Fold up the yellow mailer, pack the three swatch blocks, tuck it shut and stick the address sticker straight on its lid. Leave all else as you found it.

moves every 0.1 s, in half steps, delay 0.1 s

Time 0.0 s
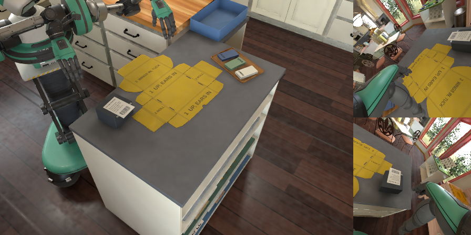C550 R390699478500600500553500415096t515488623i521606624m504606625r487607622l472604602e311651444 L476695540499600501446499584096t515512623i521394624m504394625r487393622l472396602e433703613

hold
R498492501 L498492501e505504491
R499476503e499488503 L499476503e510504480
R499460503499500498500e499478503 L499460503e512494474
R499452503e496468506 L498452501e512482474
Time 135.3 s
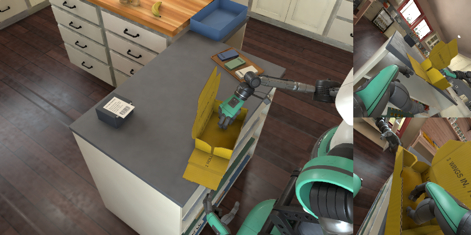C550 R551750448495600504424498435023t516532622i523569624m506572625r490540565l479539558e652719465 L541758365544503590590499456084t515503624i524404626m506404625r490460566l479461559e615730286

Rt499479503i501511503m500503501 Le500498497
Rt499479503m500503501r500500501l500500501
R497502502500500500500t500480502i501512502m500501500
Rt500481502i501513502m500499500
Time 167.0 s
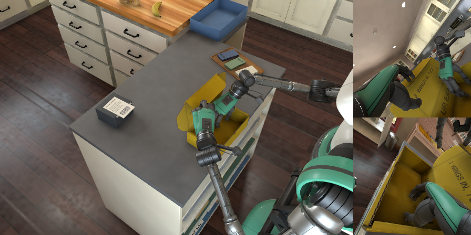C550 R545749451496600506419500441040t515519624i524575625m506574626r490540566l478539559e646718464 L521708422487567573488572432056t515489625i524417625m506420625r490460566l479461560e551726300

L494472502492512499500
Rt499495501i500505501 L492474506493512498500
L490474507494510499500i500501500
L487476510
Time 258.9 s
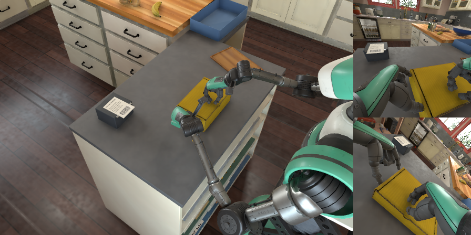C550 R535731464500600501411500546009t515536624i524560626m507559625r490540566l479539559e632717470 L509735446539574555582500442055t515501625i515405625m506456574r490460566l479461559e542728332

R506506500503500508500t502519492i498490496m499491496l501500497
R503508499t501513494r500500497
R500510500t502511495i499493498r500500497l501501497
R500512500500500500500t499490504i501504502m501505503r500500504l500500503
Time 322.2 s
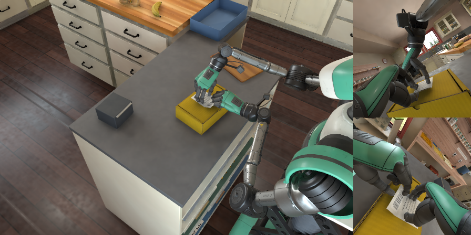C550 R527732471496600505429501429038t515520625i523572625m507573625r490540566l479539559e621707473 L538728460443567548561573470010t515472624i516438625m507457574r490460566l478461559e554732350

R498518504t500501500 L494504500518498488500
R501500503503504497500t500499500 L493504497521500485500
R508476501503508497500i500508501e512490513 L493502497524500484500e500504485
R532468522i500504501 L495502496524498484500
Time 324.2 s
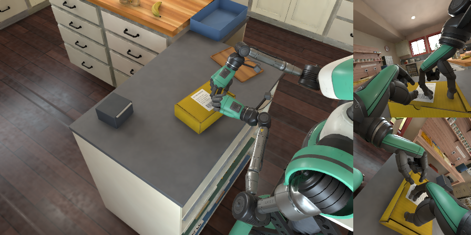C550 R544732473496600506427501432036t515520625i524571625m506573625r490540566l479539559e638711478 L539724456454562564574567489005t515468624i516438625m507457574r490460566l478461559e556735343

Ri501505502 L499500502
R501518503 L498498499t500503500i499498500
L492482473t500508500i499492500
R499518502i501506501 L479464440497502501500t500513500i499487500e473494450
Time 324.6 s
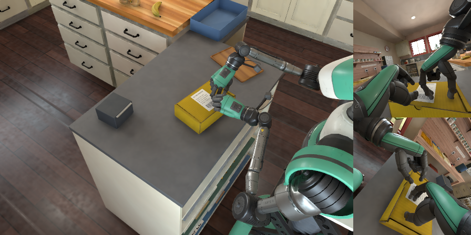C550 R544732473496600506427501432036t515521625i524571626m506573625r490540566l479539559e638710478 L539724455454562564574567489008t515470624i515437625m507457574r490460566l478461559e556735343

R500510500 L459460425491506507500t500514500i500486500e454484427
R498500499 L439468428484510513500e442470418
R498488499 L428474432479514515500e439458411
R496476498i500504500 L426474433476516516500e441444407
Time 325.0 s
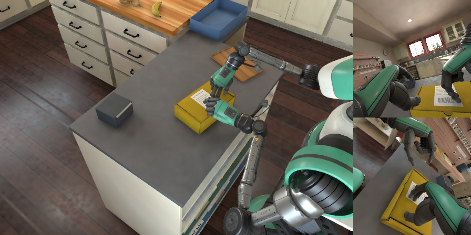C550 R544732474498600506427502432038t515521625i524575626m506573625r490540566l479539559e638710478 L529716439453564561568570479030t515485624i515422625m507457574r490460566l478461559e547731329

R485478483500502500500i499498499 L428474434478516517500e444432404
R468490463500506500500i499496499 L428476432478514517500e453422403
R458498455500506500500 L426478431476514516500e464412403
R458500455500506500500 L427476436479514515500e473404407
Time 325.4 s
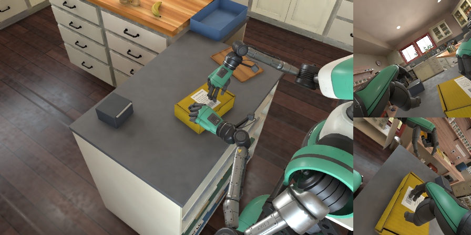C550 R539728469498600506425503434037t515521625i524574625m506573625r490540566l479539559e634709477 L513711424452568555556572459032t515486624i515421625m507457574r490460566l478461559e535717308

R472510469t500499500 L451484456485510509500e486432438
R489522489 L483494482494504504500
R500528500
R503524503 L501500503
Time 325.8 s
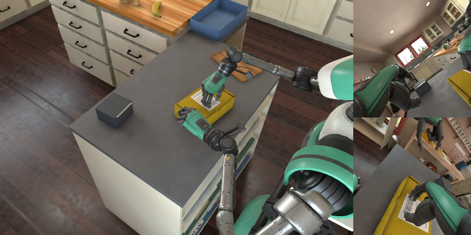C550 R534732463498600506424503435037t515521625i524573625m506573625r490540566l479539559e629711475 L504709417451570552548571449032t515486624i515421625m507457574r490460566l478461559e532703294

R502516501
hold
R501508503
R503498503t500501500
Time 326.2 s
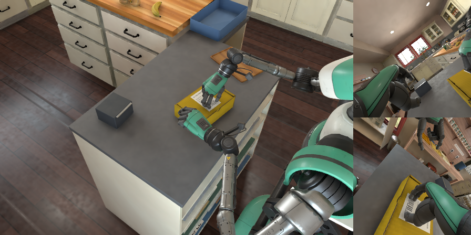C550 R534732463497600506424502435038t515520625i523572625m506573625r490540566l479539559e630711474 L504709417451570552548571450032t515486624i515421625m507457574r490460566l478461559e532703295

R503484503
R501472503
R500474500
hold
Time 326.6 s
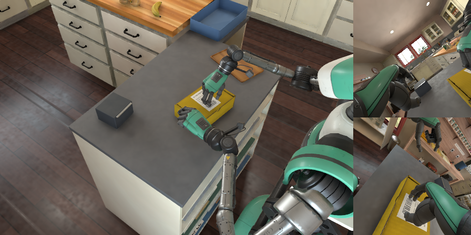C550 R534729464498600506424502435037t515521625i524573625m506573625r490540566l479539559e629710475 L504709417451570552549571450032t515486624i515421625m507457574r490460566l478461559e532703295

hold
hold
R480502468
R461502437
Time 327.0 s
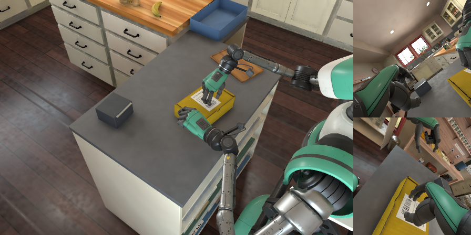C550 R534728463498600506424503435037t515521625i524573625m506573625r490540566l479539559e629710475 L504709417451570552549571450032t515486624i515421625m507457574r490460566l478461559e532703295

R454500423
R458502429502498501500
R476516458
R492528488
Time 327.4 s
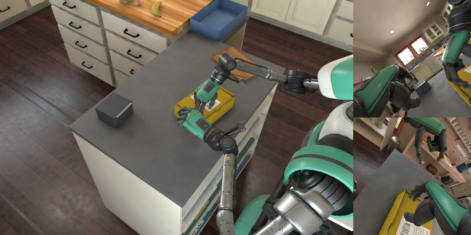C550 R524729448498600507425503435037t515521625i524573625m506573625r490540566l479539559e620710470 L504709417451570552549571450032t515486624i515421625m507457574r490460566l478461559e532703295

R502532501
R502530501
R502536501
R503542503
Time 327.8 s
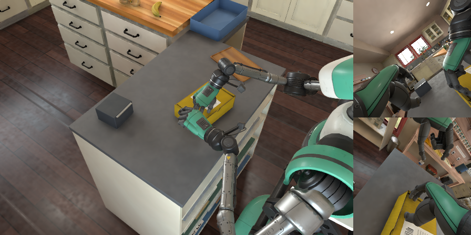C550 R524733447496600506424501435037t515520625i523572625m506573625r490540566l479539559e620712469 L504709417451570552548572450032t515486624i515421625m507457574r490460566l478461559e532703295

R503534503
R502522505i501502501
R502512505t501504500i501501501m500499500
R503504503t501509498i500498500m500496499r500501498l500500498
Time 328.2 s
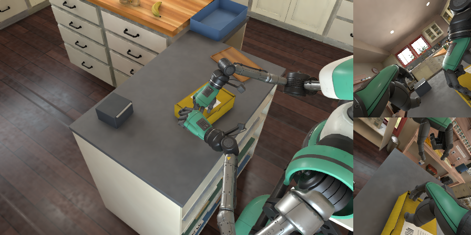C550 R524733447497600506424502435037t515520625i523571625m506573625r490540566l479539559e620712469 L504709417451570552549571450032t515486624i515421625m507457574r490460566l478461559e532703295

R503500503501500498500t501512498i500496500m500495499r500500497
R503498503t500497500i501501500m500501500r500500501l500500501
R503494503i501502501 L500498500
R502488501i501504501
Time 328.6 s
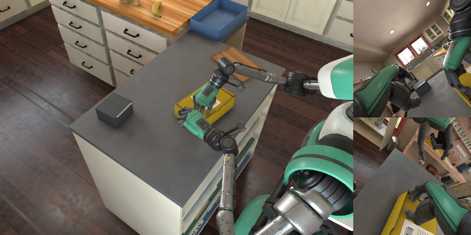C550 R524733447498600506424503435030t515526624i524571625m506571625r490540565l479539559e620712469 L504709417451570552549571450032t515486624i515421625m507457574r490460566l478461559e532703295

R500482500i500501501
R501478498
R501484498i499499499
hold
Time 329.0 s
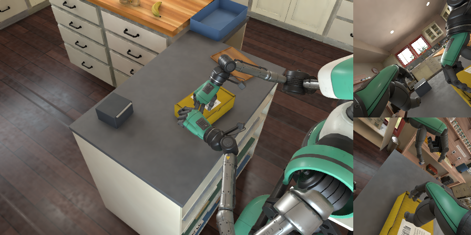C550 R524729447498600507424503435037t515521624i524573626m506573625r490540566l479539560e619711469 L504709417451570552549571450032t515486624i515421625m507457574r490460566l478461559e532703295

hold
hold
R500464522494504498500t500497500i500504500m500504500
R504432543488506497500t500491500i500510500m500510500
R526438558489508500500t500489500i500511500m500511500
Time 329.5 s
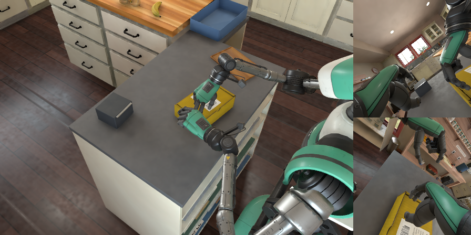C550 R524726449498600505424502436038t515520624i523573625m506574625r490540566l479539560e618709470 L504709417451570552549571450032t515486624i515421625m507457574r490460566l478461559e532703295

R548464567492508503500
R561478572494506504500
R566482572494506504500
R564484571496506505500
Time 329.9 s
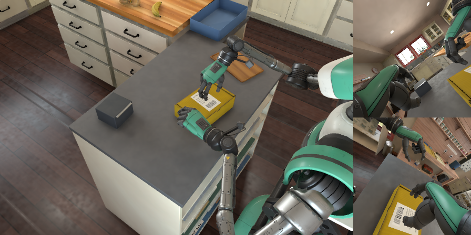C550 R533716463496600499420496440059t515510624i523584625m506584625r490540566l479539560e626707476 L504709417451570552549571450032t515486624i515421625m507457574r490460566l478461559e532703295

R562486571496506505500
R562484571496506505500
R564484571496506505500
R566486570496506505500
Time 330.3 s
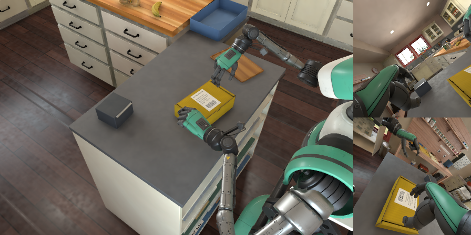C550 R547712478492600495418491444060t515509624i523584625m506584625r490540566l479539560e640707480 L504709417451570552549571450032t515486624i515421625m507457574r490460566l478461559e532703295

R560486565496506505500
R535490540
R512496513
hold
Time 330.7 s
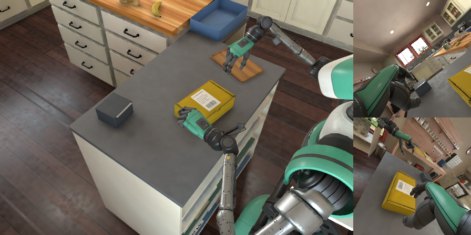C550 R559709491488599493416486448060t515509624i523584625m506584625r490540566l479539560e650705482 L504709417451570552548571449032t515486624i515421625m507457574r490460566l478461559e532703295

hold
hold
hold
hold
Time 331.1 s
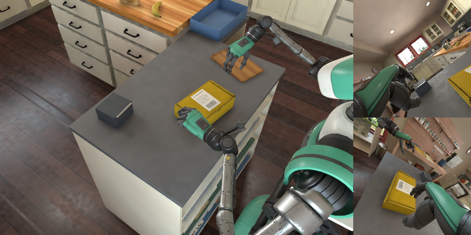C550 R559709491488599493416486447060t515509624i523584625m506584625r490540566l479539560e650705482 L504709417451570552549571450032t515486624i515421625m507457574r490460566l478461559e532703295

hold
hold
hold
hold
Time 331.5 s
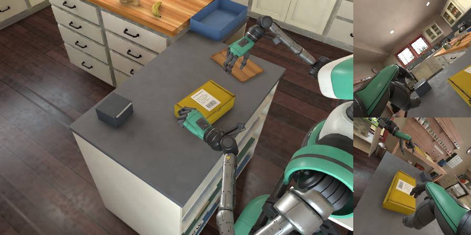C550 R559709491488599493416487447060t515509624i523584625m506584625r490540566l479539560e650705482 L504709417451570552549571450032t515486624i515421625m507457574r490460566l478461559e532703295

hold
hold
hold
hold
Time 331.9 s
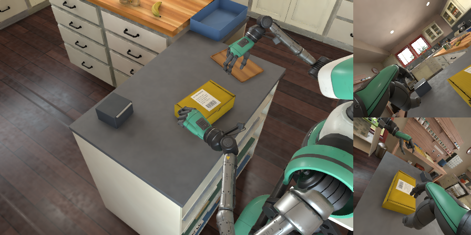C550 R559709491488599493416487447060t515509624i523584625m506584625r490540566l479539560e650705482 L504709417451570552549571450032t515486624i515421625m507457574r490460566l478461559e532703295

done
